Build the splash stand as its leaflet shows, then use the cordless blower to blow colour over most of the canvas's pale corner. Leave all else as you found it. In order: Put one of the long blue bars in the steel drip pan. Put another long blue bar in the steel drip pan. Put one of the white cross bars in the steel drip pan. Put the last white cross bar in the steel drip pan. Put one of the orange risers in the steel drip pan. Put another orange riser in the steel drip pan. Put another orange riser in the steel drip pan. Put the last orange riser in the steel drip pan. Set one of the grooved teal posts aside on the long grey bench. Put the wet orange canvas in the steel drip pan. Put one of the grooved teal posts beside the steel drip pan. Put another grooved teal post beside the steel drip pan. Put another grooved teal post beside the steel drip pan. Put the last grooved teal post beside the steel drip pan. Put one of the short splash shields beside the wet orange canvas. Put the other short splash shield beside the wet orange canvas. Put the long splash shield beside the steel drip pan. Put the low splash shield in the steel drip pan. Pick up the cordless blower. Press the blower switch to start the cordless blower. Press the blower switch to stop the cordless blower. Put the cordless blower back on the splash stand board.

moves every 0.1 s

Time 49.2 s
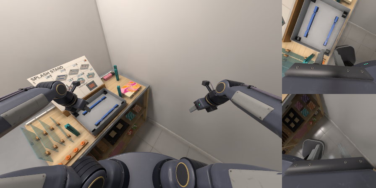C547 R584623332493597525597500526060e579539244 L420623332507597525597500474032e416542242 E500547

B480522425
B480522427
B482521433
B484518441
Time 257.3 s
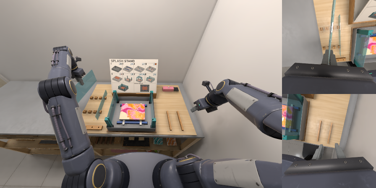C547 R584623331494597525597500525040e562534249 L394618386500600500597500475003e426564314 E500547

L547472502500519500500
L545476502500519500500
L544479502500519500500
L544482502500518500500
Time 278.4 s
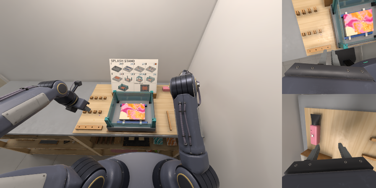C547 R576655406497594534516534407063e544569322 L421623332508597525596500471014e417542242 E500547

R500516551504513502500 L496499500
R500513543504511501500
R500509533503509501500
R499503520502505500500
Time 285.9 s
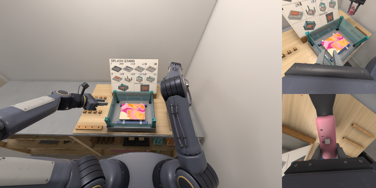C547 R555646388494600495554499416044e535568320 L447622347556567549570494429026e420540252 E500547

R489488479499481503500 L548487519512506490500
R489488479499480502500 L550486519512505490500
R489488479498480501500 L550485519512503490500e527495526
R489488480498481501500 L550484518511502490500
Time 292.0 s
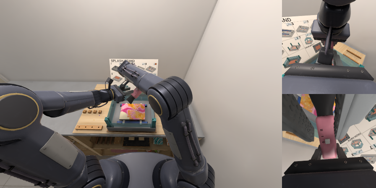C547 R505621378538587531437500578044e521550293 L487611363573534559563500422026e441536272 E500547

L516508512501498497500
L517509514501498498500e525504523
L514507511501498498500
R501499498 L512505508
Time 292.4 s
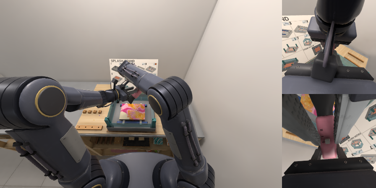C547 R505621378538587531437500578044e520550293 L493615368573531561565499424026e450538280 E500547

L510504506
L506501503
hold
hold
L501499499500500500474
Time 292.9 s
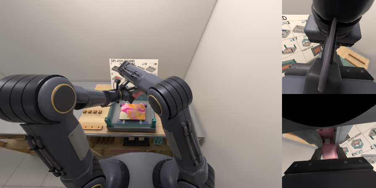C547 R505622378539587531437500578044e521550293 L495616370572531562565498424026e453538282 E500547

hold
hold
hold
hold
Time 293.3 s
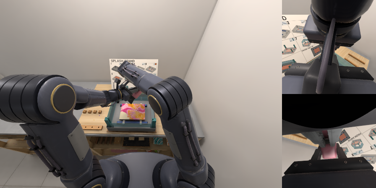C547 R505622378539587531437500578044e520551293 L495616370573531562565498424010e452538282 E500547

hold
R500498498500501501500
L499501498
L497503497
L495504495
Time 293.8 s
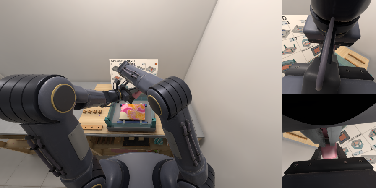C547 R505622377539587531437500578044e520551293 L495616369573530561565499424010e452539283 E500547

L495505495
L496504496
hold
hold
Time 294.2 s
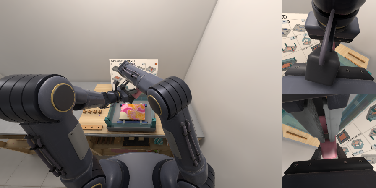C547 R505622378539587531437500578044e520551294 L493618368573530561565499424010e452539283 E500547

hold
L500500499500499500516
hold
hold
hold
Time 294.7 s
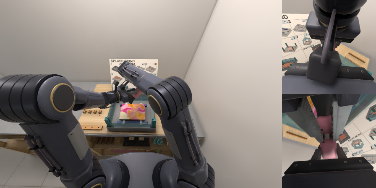C547 R505622378539587531437500578044e520551293 L493618368572530562565499424026e452539283 E500547

L502500499
hold
L501499497
L493496490
R500500499500500500500 L482492482
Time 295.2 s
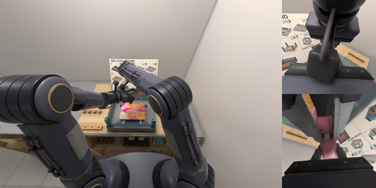C547 R505621377538587531437500578044e520550293 L492617367572530562565499424026e450538281 E500547

R501509502503499497500 L471488473
R501519505506498494500 L466487467499500502500
R500526508508497492500 L468490467494500506500
R500529509508496491500e474515500 L473495469490500510500
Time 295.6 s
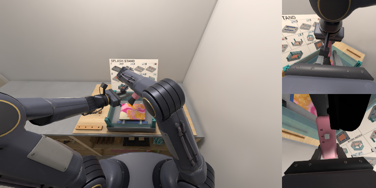C547 R505629380544581538436499576044e516553294 L479613355571535561565499424026e433536265 E500547

R501525508507496492500 L476499473489500512500
R501517505505497495500 L478500476491499511500
R501512503504498497500 L480499477492499511500e469516465
R501507501503499498500 L478499474490499512500e485512466
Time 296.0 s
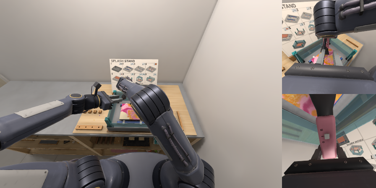C547 R505637383549574546432499574044e508558293 L471613346565551557566498425026e415543246 E500547

R501503499 L473499469488499514500e494509464
R500499498 L470500466487499515500e499508465
R499499497 L470500465486499515500
L470501465486499515500
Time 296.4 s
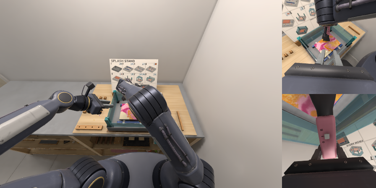C547 R505638383550573548432499573044e507559293 L459612334552571548568500426026e413546232 E500547

R500499498 L471500466487499515500
R500499498 L476500471489499512500
R499499497 L483500477491499509500
L491500486494500505500
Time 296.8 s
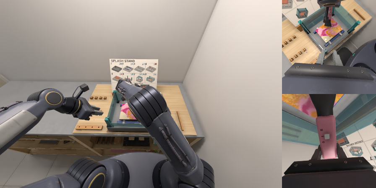C547 R504638383550573548432499573044e507559293 L447612321536587535570501428026e415549224 E500547

R500499498 L497499493
R500499498
R500499497
R499499497
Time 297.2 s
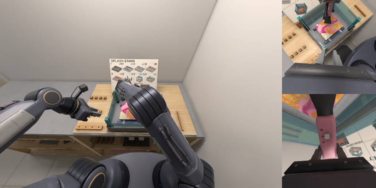C547 R504639382550573548432499573044e506559293 L445612320534588533569500428026e415549223 E500547

hold
R500499498
R500499497
hold
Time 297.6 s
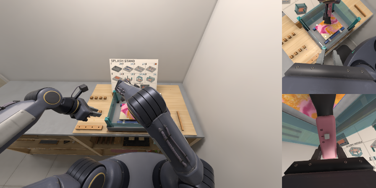C547 R503639382550573548432499573044e506559292 L446612320534588533569500428026e415549224 E500547

R499498498
R500498498
R500499497
R500499497
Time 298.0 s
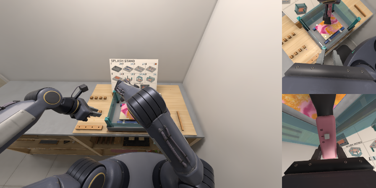C547 R503639381550573548432499573044e506559292 L446612320534588533569500428026e415549224 E500547

hold
R499499498
hold
R500499497
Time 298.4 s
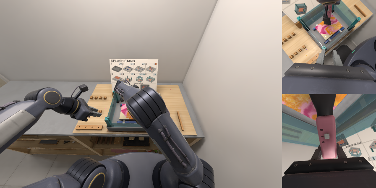C547 R502639381550573548432499573044e506559292 L446612320534588533569500428026e415549224 E500547

R500499497
hold
R500499498
R500499498
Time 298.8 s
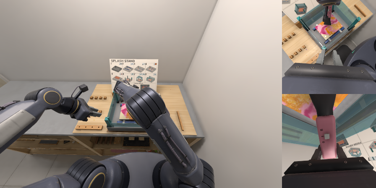C547 R502639380550573548432499573044e505559292 L446612320534588533569500428026e415549224 E500547

R499499497
hold
R500499498
R500499498
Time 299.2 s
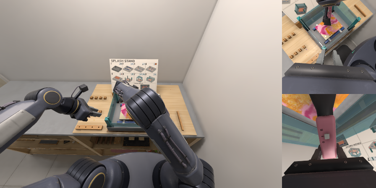C547 R501639380550573548432499573044e505559291 L446612320534588533569500428026e415549224 E500547

hold
R499498497
hold
R500499497
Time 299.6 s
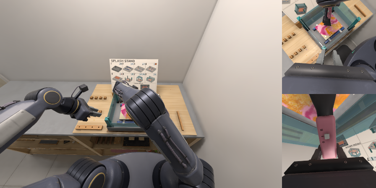C547 R501639379550573548432499573044e505559291 L446612320534588533569500428026e415549224 E500547

R500499498
R499499498
hold
R500499497
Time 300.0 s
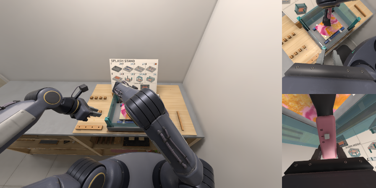C547 R500639379550573548432499573044e505559291 L446612320534588533569500428026e415549224 E500547

R500499497
hold
R499498498
hold
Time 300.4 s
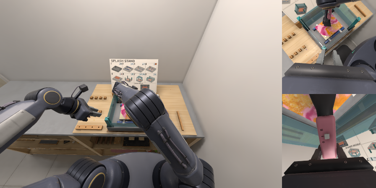C547 R500639378550573548432499573044e505559290 L446612320534588533569500428026e415549224 E500547

R499499497
hold
R500499497
R500499498
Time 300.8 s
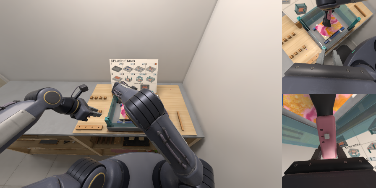C547 R499639378550573548432499573044e504559290 L446612320534588533569500428026e415549224 E500547

R499499498
R499499498
hold
R500499497
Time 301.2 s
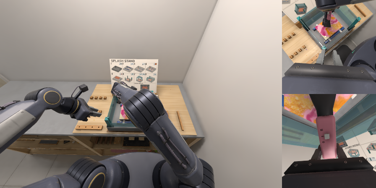C547 R499639377550573548432499573044e504559290 L446612320534588533569500428026e415549224 E500547

hold
R500498497
R500498498
R499499498
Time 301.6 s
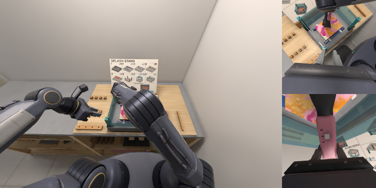C547 R498639377550573548432499573044e504559290 L446612320534588533569500428026e415549224 E500547

hold
R500499498
R500498497
hold
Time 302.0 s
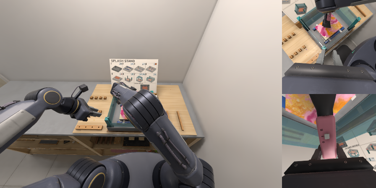C547 R498640376550573548432499573044e504559289 L446612320534588533569500428026e415549224 E500547

hold
R501499499
hold
hold
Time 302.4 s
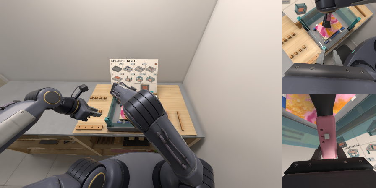C547 R498640376550573548432499573044e504559289 L446612320534588533569500428026e415549224 E500547

hold
hold
L502500499
hold
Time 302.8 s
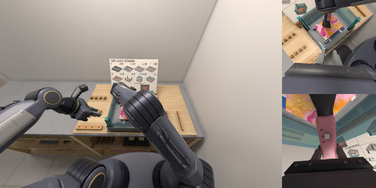C547 R498640376550573548432499573044e504559289 L446612320534588533569500428026e415549224 E500547

hold
hold
hold
hold
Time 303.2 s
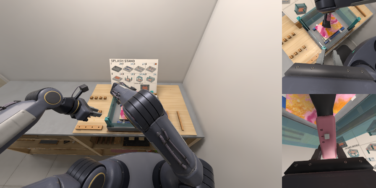C547 R498640376550573548432499573044e504559289 L446612320534588533569500428026e415549224 E500547

hold
hold
hold
hold
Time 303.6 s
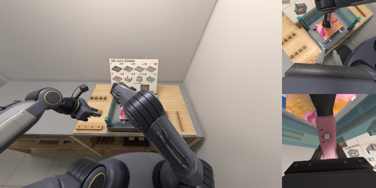C547 R498640376550573548432499573044e504559289 L446612320534588533569500428026e415549224 E500547

hold
hold
hold
hold
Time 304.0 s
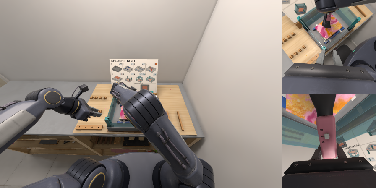C547 R498640376550573548432499573044e504559289 L446612320534588533569500428026e415549224 E500547

hold
hold
hold
hold
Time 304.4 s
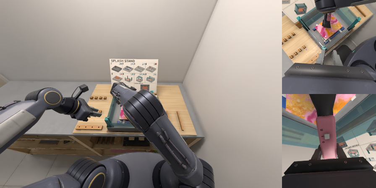C547 R498640376550573548432499573044e504559289 L446612320534588533569500428026e415549224 E500547

hold
R504492499498501502500 L508499505502500498500
R507484500496502504500 L515500513505501495500
R511477501494503507500 L523500522508502492500
